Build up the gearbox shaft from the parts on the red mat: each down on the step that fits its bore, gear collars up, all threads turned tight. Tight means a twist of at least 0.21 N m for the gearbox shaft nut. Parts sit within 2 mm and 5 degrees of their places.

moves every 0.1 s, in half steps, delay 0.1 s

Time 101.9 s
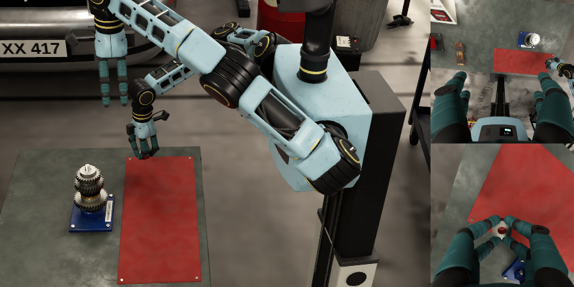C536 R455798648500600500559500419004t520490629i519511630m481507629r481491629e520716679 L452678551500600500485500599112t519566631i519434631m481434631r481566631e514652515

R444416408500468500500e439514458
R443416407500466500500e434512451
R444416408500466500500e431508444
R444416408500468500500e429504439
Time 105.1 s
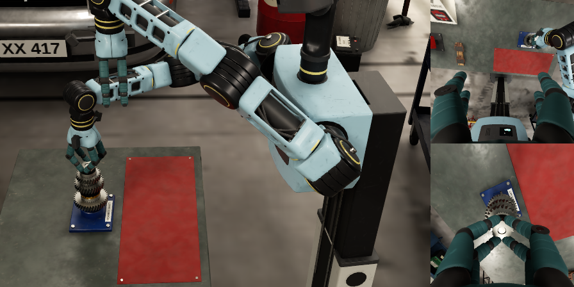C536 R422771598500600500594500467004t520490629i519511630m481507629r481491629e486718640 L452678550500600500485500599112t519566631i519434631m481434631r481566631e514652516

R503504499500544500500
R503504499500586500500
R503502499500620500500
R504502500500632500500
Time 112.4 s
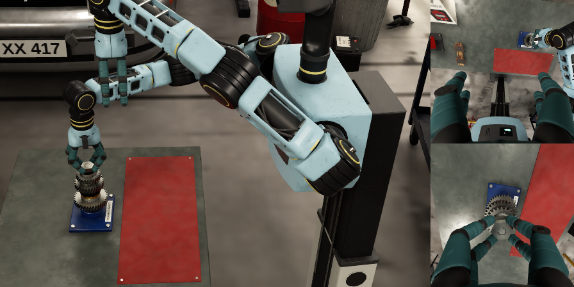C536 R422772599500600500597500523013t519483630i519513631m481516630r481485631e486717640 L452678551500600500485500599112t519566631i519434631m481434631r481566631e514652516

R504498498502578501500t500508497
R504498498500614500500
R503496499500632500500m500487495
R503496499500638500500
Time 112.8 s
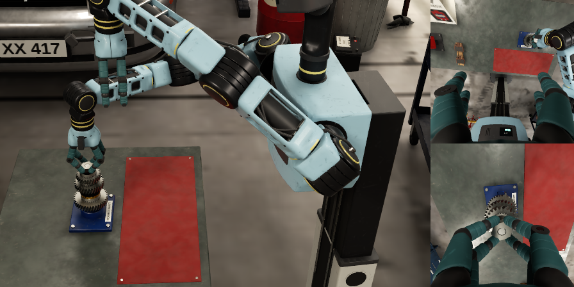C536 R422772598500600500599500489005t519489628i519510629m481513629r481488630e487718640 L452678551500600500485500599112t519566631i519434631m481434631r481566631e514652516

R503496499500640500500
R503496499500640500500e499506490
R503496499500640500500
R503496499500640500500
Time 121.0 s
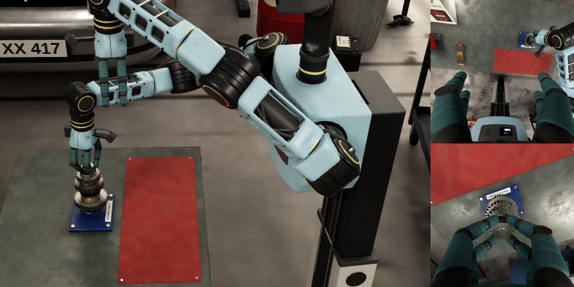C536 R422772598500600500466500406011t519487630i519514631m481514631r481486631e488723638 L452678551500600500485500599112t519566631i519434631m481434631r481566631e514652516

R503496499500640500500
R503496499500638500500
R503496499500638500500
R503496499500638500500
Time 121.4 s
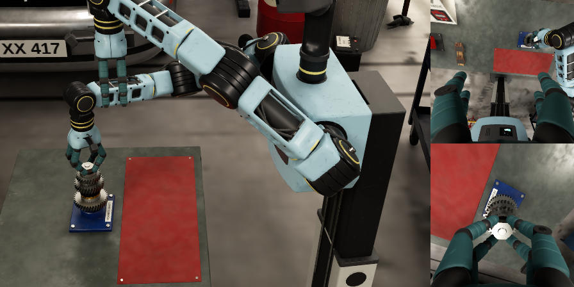C536 R422772598500600500408500460011t519487630i519514631m481513631r481486631e488724636 L452678551500600500485500599112t519566631i519434631m481434631r481566631e514652516

R504496500499640502500
R504496500501640503500
R504496500502640501500
R503496499500638500500e501508482
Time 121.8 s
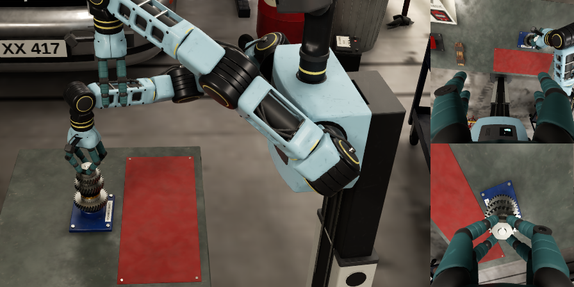C536 R422772598500600500408500539011t519487630i519514631m481513631r481485631e489728634 L452678550500600500485500599112t519566631i519434631m481434631r481566631e514652516

R503496499500638500500
R504496498500638500500
R505494499500638500500
R504494500502640501500
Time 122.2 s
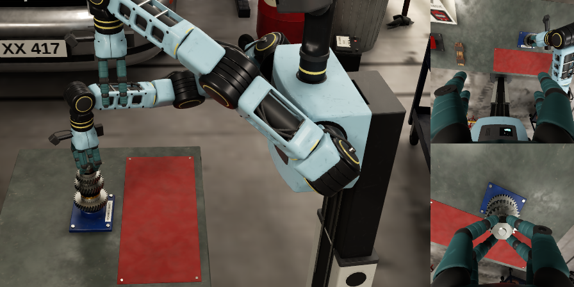C536 R422772598500600500464500593011t519487630i519514631m481513631r481485631e490730631 L452678550500600500485500599112t519566631i519434631m481434631r481566631e514651515

R504494498502640501500
R504494498502636501500t499509497i501484493m501485493r501517493e503510479
R505494499501604503500t500504499i500493498m500494498r500507498
R504494498502564501500t500499500i500501500m500501500r500499500
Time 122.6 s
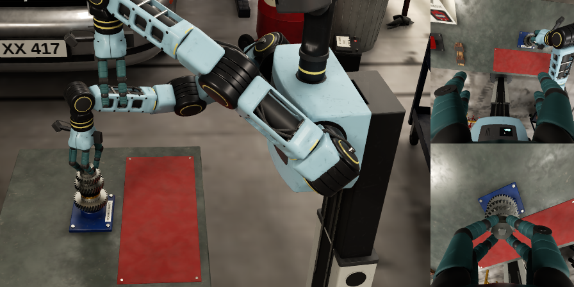C536 R422772598500600500542500591011t519487630i519514631m481513631r481485631e491733628 L452678550500600500485500599112t519566631i519434631m481434631r481566631e514652515

R503496499500530500500t500498500i500503500m500503500r500497500
R503496499t500496500i500505500m500504500r500495500
Rt500491500i500509500m500509500r500491500
Rt500490500r500493500
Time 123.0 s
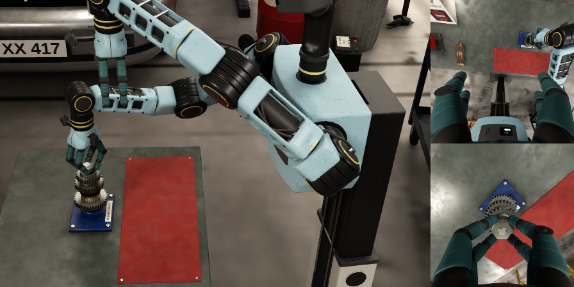C536 R422772599500600500566500575017t519484631i519517631m481517631r481482631e491733627 L452678551500600500485500599112t519566631i519434631m481434631r481566631e514652516

Rt499494500i500505500m500506500
hold
R504498498502482501500
R504498498502442501500
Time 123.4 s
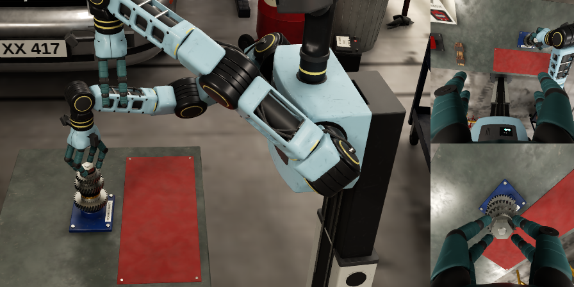C536 R422772599500600500566500575032t519475631i519524631m481524631r481476632e491733627 L452678551500600500485500599112t519566631i519434631m481434631r481566631e514652516

R504498498500400500500
R504498500500374500500
R504498500500364500500
R503498499500362500500
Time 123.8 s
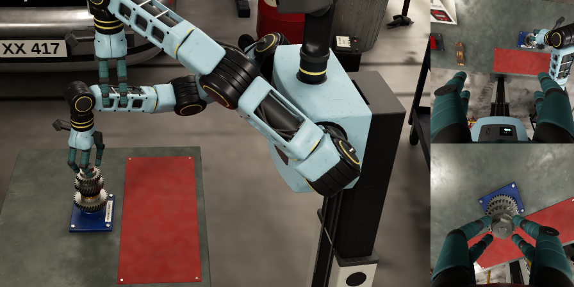C536 R422772598500600500526500596032t518476631i519524631m481524631r481475632e491732629 L452678550500600500485500599112t519566631i519434631m481434631r481566631e514652516

R503498499500362500500
R503498499500362500500e490476517
R504498498500360500500
R503498499501360498500
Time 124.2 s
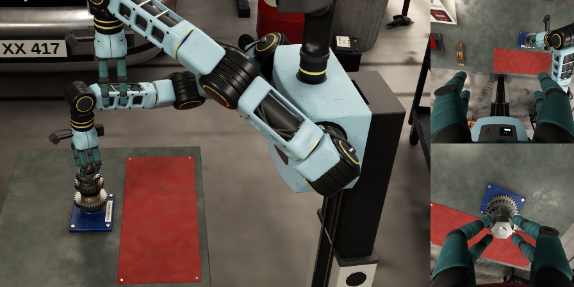C536 R422772598500600500449499586032t518476631i519524631m481524631r481475632e490730632 L452678551500600500485500599112t519566631i519434631m481434631r481566631e514652516

R504498498499360497500
R503498499499362497500
R503498499498362499500
R503498499500362500500
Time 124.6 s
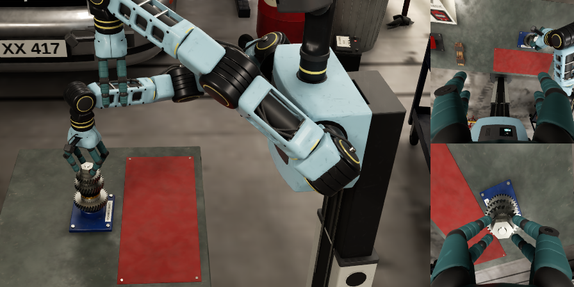C536 R422772598500600500402500522032t518476631i519524631m481524631r481475632e489726635 L452678551500600500485500599112t519566631i519434631m481434631r481566631e514651515

R503498499500360500500
R504498498500360500500
R504498498500360500500
R503498499500362500500
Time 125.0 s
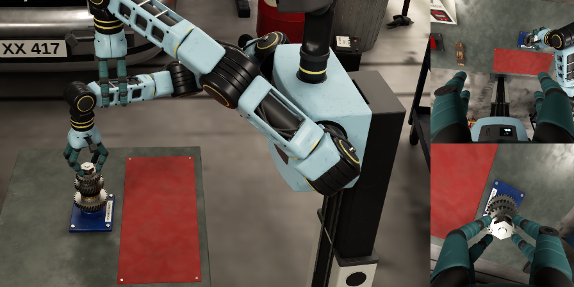C536 R422772598500600500417500445032t518476631i519524631m481524631r481475632e488724637 L452678551500600500485500599112t519566631i519434631m481434631r481566631e514651515

R503496499500362500500e492478509
R503498499501362498500
R503498499500360500500
R504498498500360500500
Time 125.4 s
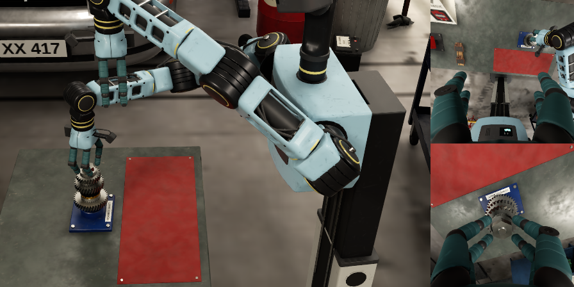C536 R422772598500600500482500402032t518476631i519524631m481524631r481475632e488721639 L452678551500600500485500599112t519566631i519434631m481434631r481566631e514652516

R504498498500360500500
R504498498502360501500
R503498499502362501500i500498500m500498500r500503499
R503498499500362500500t500505499i500492498m500492498r500509498
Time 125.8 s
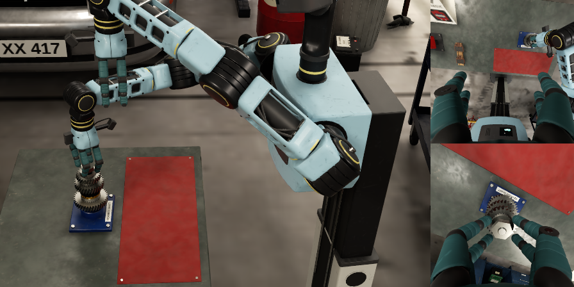C536 R422772598500600500559500419032t518476631i519524631m481524631r481475632e487719640 L452678551500600500485500599112t519566631i519434631m481434631r481566631e514652516

R503498499500362500500t500501500i500498500m500498500r500502499
R503498499500360500500t500506499i500492498m500492498r500509498
R504498498500376500500t500503501i500497501m500497501r500503501
R504498498502414501500t500504501
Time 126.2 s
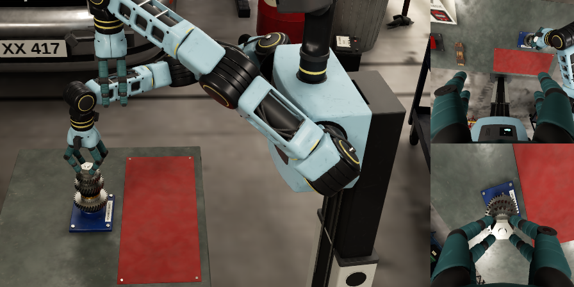C536 R422772599500600500599500487025t518478630i519520630m481520630r481480630e487718640 L452678551500600500485500599112t519566631i519434631m481434631r481566631e514652516

R504498498502454501500t500503501i500497501m500497501r500497501
Rt500505500i500496500m500496500
R505498499500494500500t500506500i500495500m500495500
Rt500506500i500495500m500495500
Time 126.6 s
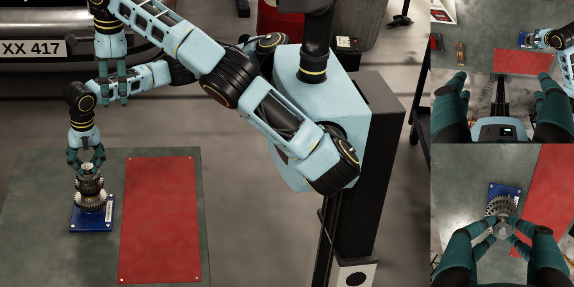C536 R422772598500600500597500525016t518483631i519516631m481516631r481481631e486717640 L452678551500600500485500599112t519566631i519434631m481434631r481566631e514652516

R503498499t500501500i500499500m500499500r500502500
Rt500504498i500494498m500494498r500508498
Rt500507496i500490495m500489495r500513496
R504498498500504500500t500508496i500488494m500487494r500514495
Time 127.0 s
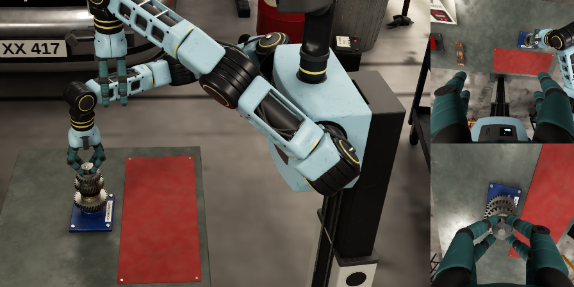C536 R422772599500600500597500526010t518487631i519513631m481514631r481481631e486717640 L452678551500600500485500599112t519566631i519434631m481434631r481566631e514652516

R504498498500536500500t500508497i500489495m500486494
R504496498500580500500r500509497e499500495
R504496498500616500500
R503496499500634500500t500508497i500489495m500486494r500511496
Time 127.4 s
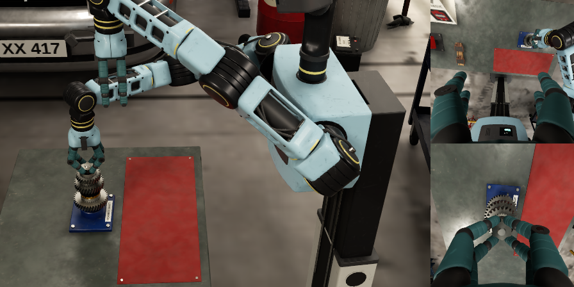C536 R422772599500600500600500508004t519489630i519509629m481511630r481486630e486717640 L452678551500600500485500599112t519566631i519434631m481434631r481566631e514652516

R503496499500638500500t500509496i500487494m500484492r500512495
R503496499502640501500t500510495i500485493m500482491r500514494
R503496499502640501500t499510496
R503496499502640501500t499509496
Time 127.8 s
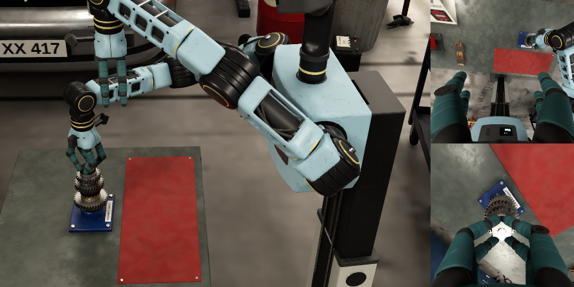C536 R422772598500600500577500436002t519490629i519509629m481511630r481487629e487719640 L452678550500600500485500599112t519566631i519434631m481434631r481566631e514652516

R503496499499640502500e500506493
R503496499499640502500
R502496501499640502500
R502496501500640500500
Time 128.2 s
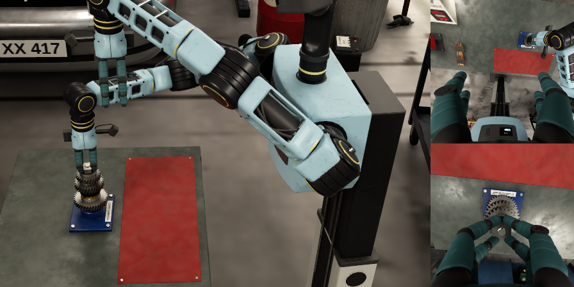C536 R422772598500600500506500400002t519491629i519509629m481511630r481487629e487721639 L452678550500600500485500599112t519566631i519434631m481434631r481566631e514652516

R503496499500640500500
R504496500500640500500
R504494500500640500500
R504494500499638502500
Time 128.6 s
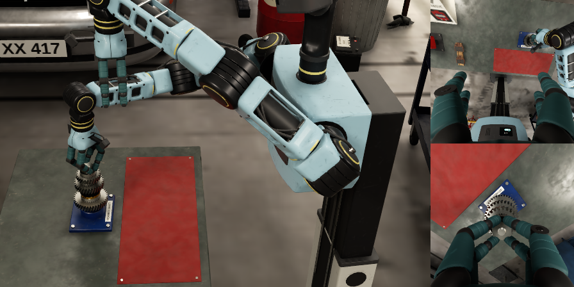C536 R422772598500600500432500427002t519491629i519509629m481510630r481487629e488723637 L452678550500600500485500599112t519566631i519434631m481434631r481566631e514652516

R504494500500638500500
R504494500500640500500
R504494500500640500500e501508487
R504494500502640501500
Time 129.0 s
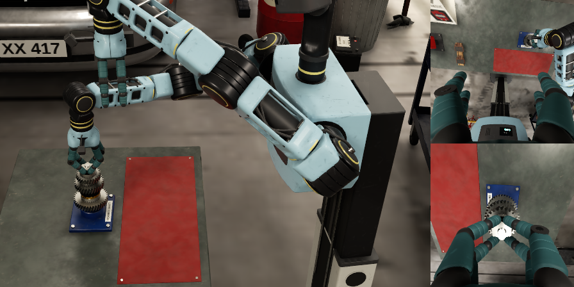C536 R422773598500600500400500498002t519491629i519509629m481510630r481487629e489726635 L452678551500600500485500599112t519566631i519434631m481434631r481566631e514652516

R505494499501640503500
R505494499501640503500
R505494499499638502500i501486493m501482491r501513494
R505494499500638500500
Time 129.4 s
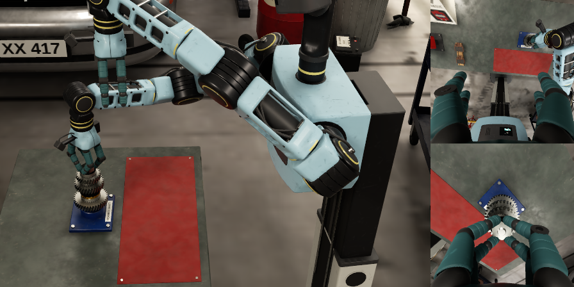C536 R422773598500600500430500572002t519491629i519509629m481510630r481487629e490729633 L452678551500600500485500599112t519566631i519434631m481434631r481566631e514652516

R505494499500640500500
R505494499500640500500i501486493m501482491r501513494
R506494497502640501500i501486493m501482491r501514494e503508479
R504494498502636501500t499507497i501488495m501485493r501512495
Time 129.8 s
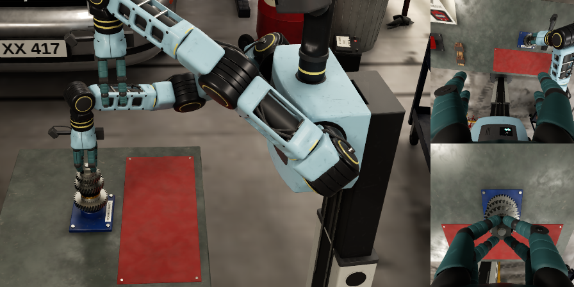C536 R422773599500600500503500600002t519491629i519509629m481510630r481487629e491732630 L452678551500600500485500599112t519566631i519434631m481434631r481566631e514652516

R504494498502606501500t499503499i500495498m500494497r500505498
R504494498500566500500t500499500i500501500m500501500r500499500
Rt500497500i500503500m500503500r500497500
Rt500496500i500504500m500504500r500495500
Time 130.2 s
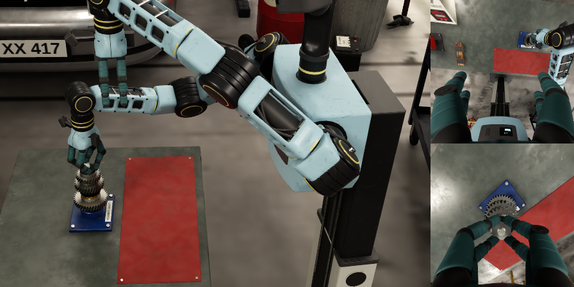C536 R422773599500600500563500578004t519490630i519510630m481511630r481487630e492733627 L452678551500600500485500599112t519566631i519434631m481434631r481566631e514652515

Rt499488500i500513500m500511500r500488500
Rt499486501i500515501m500513500r500486501
Rt499490501i500514501r500490501
Rt500497501i500506501m500505501r500498501
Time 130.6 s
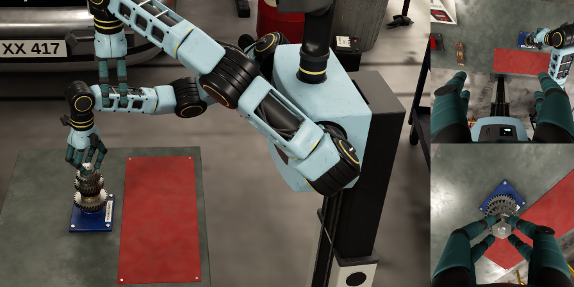C536 R422772599500600500566500575024t519479630i519519630m481520631r481477630e491733627 L452678551500600500485500599112t519566631i519434631m481434631r481566631e514652516

R503498499502484501500i500501500m500501500
R503498499502442501500i500498500m500499500r500503500
R504498498500400500500r500502500
R504498498500374500500m500499500
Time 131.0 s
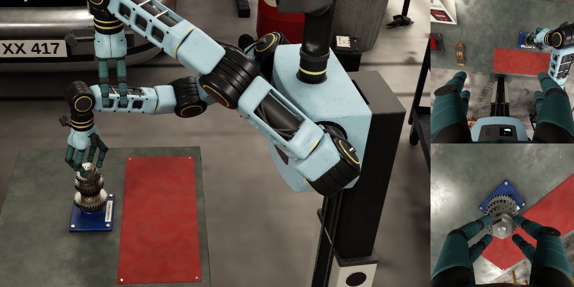C536 R422772599500600500558500581033t519476631i519525631m481525631r481475631e491733627 L452678551500600500485500599112t519566631i519434631m481434631r481566631e514652516

R503498499500364500500
R503498499500362500500
R503498499500362500500
R503498499500362500500e491478520
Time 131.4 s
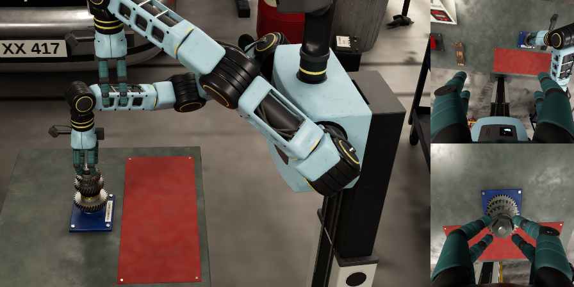C536 R422772598500600501487499599031t519476631i519524631m481524631r481476631e490731630 L452678551500600500485500599112t519566631i519434631m481434631r481566631e514652516

R503498499498360499500
R504498500501360498500
R504498500501360498500
R503498499500362500500
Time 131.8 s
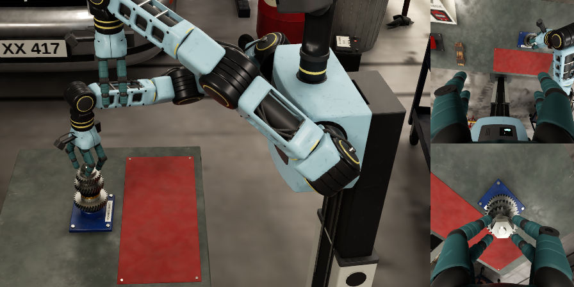C536 R422772598500600500419500559031t519476631i519524631m481524631r481476631e489728634 L452678551500600500485500599112t519566631i519434631m481434631r481566631e514652516

R504498498498362499500
R504498498498362499500
R504498498501360498500
R503498499500360500500
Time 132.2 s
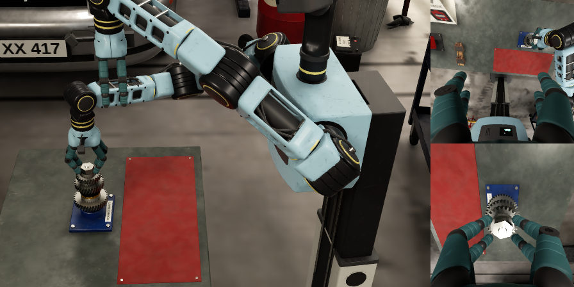C536 R422772598500600500402500482031t519476631i519524631m481524631r481476631e489725636 L452678551500600500485500599112t519566631i519434631m481434631r481566631e514652516

R503498499500360500500
R503496499500362500500
R503498499500362500500e491480504
R503498499500362500500
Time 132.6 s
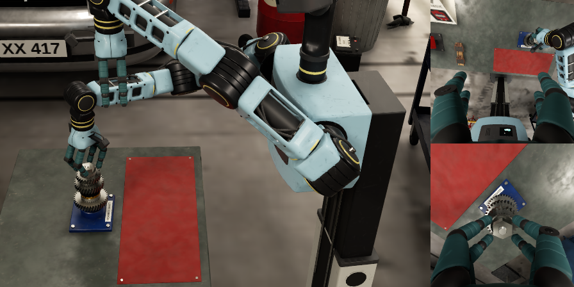C536 R422772599500600500445500416031t519476631i519524631m481524631r481476631e488723638 L452678551500600500485500599112t519566631i519434631m481434631r481566631e514652516

R503498499500360500500
R504498498502360501500
R504498498502360501500t500501500i500499500m500499500r500501500
R504498498502360501500t500505498i500493498m500493498r500507498
